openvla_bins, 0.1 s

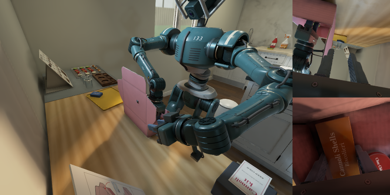R 34 129 707, -9 91 41, -58 -39 72, 55. L 34 95 460, -50 7 86, -82 28 -50, 30. Base. Camera 481, 1 -87 -49

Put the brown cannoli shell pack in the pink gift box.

128 128 128 128 128 128 162 128 128 128 128 128 128 70 128 128 128
